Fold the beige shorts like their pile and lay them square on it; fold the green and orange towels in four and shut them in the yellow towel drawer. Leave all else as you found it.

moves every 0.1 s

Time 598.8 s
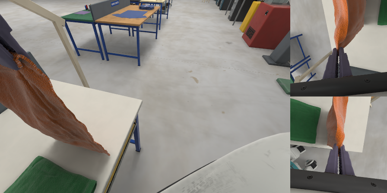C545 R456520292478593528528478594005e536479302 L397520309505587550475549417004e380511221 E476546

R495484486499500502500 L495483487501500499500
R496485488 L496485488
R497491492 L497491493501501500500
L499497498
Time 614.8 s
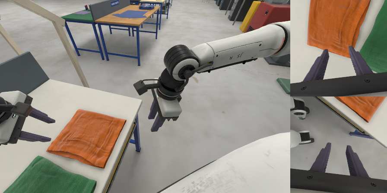C545 R511598314482598502482494598042e597520321 L416598306498596526514526405055e377538224 E476546

hold
hold
hold
hold
hold
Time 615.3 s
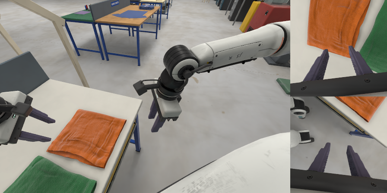C545 R511598314482598503482494598046e597520321 L416598306499596527514526405055e377538224 E476546

B500500503
B500500508
B500500514
B500500520
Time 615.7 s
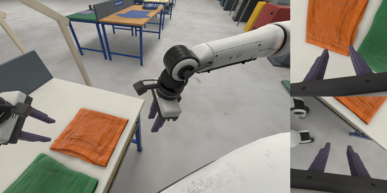C545 R511598314482598503482494598046e597520321 L416598306499596527514526405055e377538225 E476546

R499500500 B499500526
B499500532
L500500499 B499500538
B499500543
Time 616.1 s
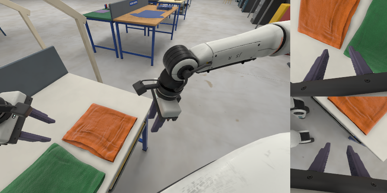C545 R511598314482598502482494598046e598520320 L416598306499596527514527405055e377538227 E476546

L499500500 B499500548
B499500552
B499500557
R499500500 L500500499 B499500561
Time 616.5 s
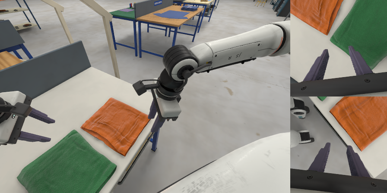C545 R511598314482598502482494598046e599520320 L416598306499596527514527405055e377538227 E476546

B499500565
B499500569
B499500573
B498500576
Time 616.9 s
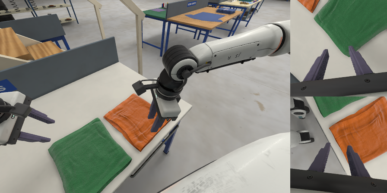C546 R510598314482598502482494598046e599520319 L416598306499596527514527405055e377538228 E476546

B498500578
B498500580
B499499582
B499499583
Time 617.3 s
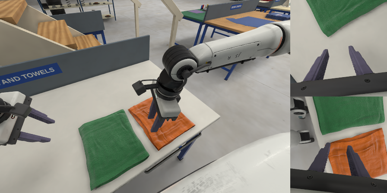C545 R511598314482598502482494598046e599520319 L416598306499596527514527405055e377538228 E476546

B499500584
B498500585
L499500499 B498500586
B498500585
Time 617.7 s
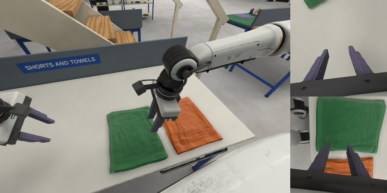C545 R510598314482598502482494598046e599520319 L416598305499596527514527405055e377538228 E476546

L500500500 B499500584
B499500583
B498500582
B498500580
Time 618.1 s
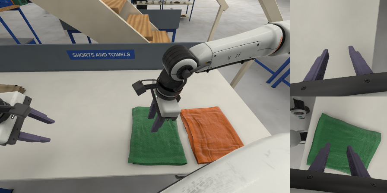C546 R511598314482598502482494598046e599520319 L416598305499596527514527405055e377538228 E476546

B499500578
B499500575
B499500571
B498500568
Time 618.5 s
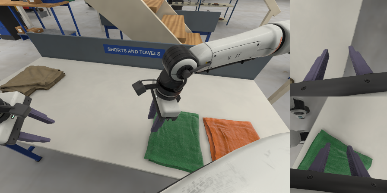C545 R511598314482598502482494598046e599520320 L416598305499596527514527405055e377538227 E476546

B498500565
B499500561
L501500501 B499500556
B499500551
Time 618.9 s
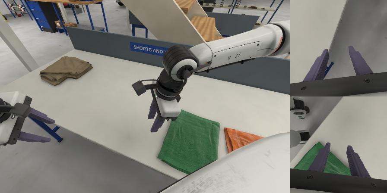C546 R511598314482598502482494598046e598520320 L416598306499596527514527405055e377538226 E476546

B499500546
B499500541
R501500500 B499500536
B500500531
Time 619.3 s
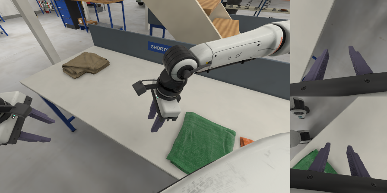C545 R511598314482598502482494598046e597520321 L416598306499596527514527405055e377538226 E476546

B500499525
B500499519
L501500501 B500500513
B500501507
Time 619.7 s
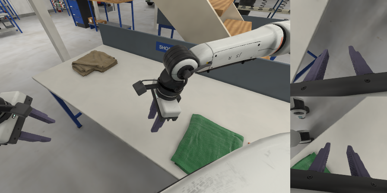C545 R511598314482598503482494598046e596520322 L416598306499596527514527405055e377538225 E476546

R500500500 B497500500
B488500492
B475500482
B461501472
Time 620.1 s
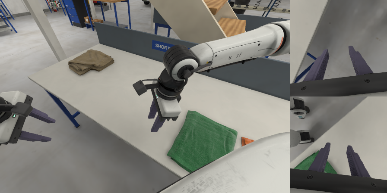C546 R511598314482598502482495598046e595520324 L416598306499596526514526405055e376538224 E476546

R502499498 B450502465
L501499499 B443502459
L501499500 B439502456
B439502456
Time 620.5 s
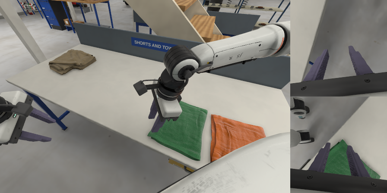C546 R511598314482598502482494598046e593520326 L416598306499596526514526405055e375538225 E476546

B442503459
B449502463
R499500500500500500500 B458501469
R499501501 B470501477
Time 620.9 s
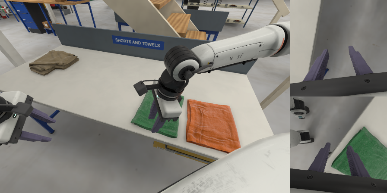C545 R511598314482598503482494598046e595520324 L416598306498596527514527405055e376538226 E476546

L499501501 B483501487
B495500494
L498502501 B501500491
B501500479
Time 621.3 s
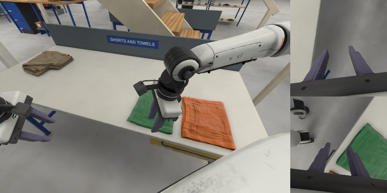C546 R511599314482598503482494598046e596520322 L416598306499596527514526405055e377538223 E476546

L501500500 B500500466
B500500455
L501500501 B500500446
R500500501 B499500437
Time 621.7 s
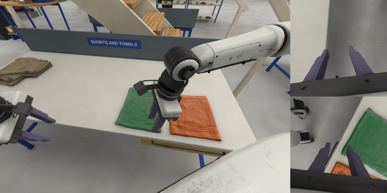C546 R511599314482598503482494598046e594520323 L416598306499596526514526405055e377538221 E476546

B499500431
L501499500500501500500 B500500426
R501500500 B500500424
B500500423
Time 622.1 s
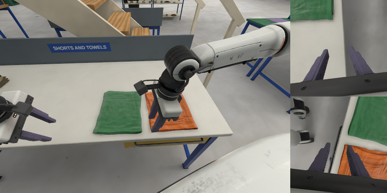C546 R511598314482598503482494598046e594520324 L416598306499596526513526404055e377538221 E476546

B500500425
B500500428
B500500434
B500500441
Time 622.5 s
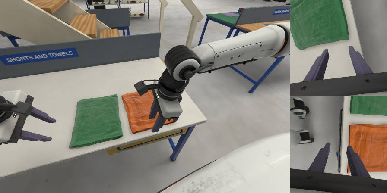C546 R511598314482598503482494598046e595520323 L416598306499597526513526404055e377538222 E476546

L500500499 B500500449
R499500500 B500500459
B500500471
L499500499 B500500483
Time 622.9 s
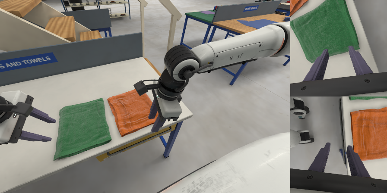C545 R511598314482598503482494598046e596520322 L416598306499596526513526404055e377538224 E476546

R499500499 L499500499500499500500
L499500499
R499500500
hold
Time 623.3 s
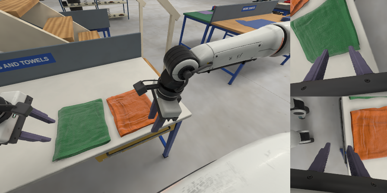C545 R511598314482598503482494598046e597520322 L416598306499596526514526405055e377538225 E476546

hold
E501501
E512511
E537532
E564555
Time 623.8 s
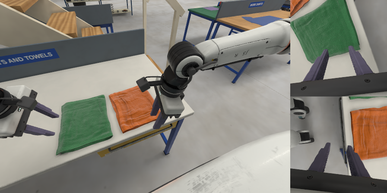C548 R515598314482598503487494599046e601519317 L420597311500596526509526404055e377537232 E479548

E578568
E570561
E545539
hold
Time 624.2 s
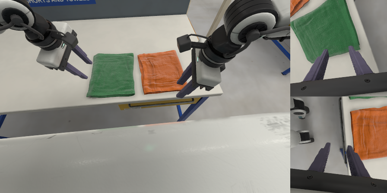C563 R538594312484598508516494599046e621516290 L446594336508596525481526405055e382534273 E496563

hold
hold
hold
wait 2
E501496
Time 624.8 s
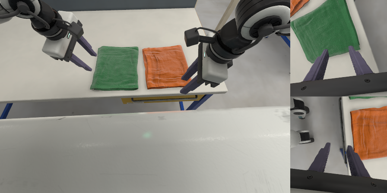C564 R540594311484598509519494598046e622515287 L448594338508596525479526406055e383534277 E497564

E504478
E509455
E511440
E510447
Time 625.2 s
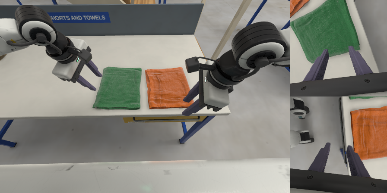C554 R542596307485598509522494597046e624518280 L452596337509596525475526407055e384536278 E499554

hold
hold
hold
hold
hold
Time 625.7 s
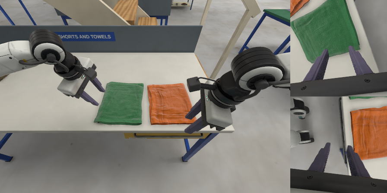C549 R543597305485598510523494597046e625519277 L454597337510596525474526407055e385537278 E500549

hold
hold
R503510498502499500500
R505519496504499501500
R507523494504498501500
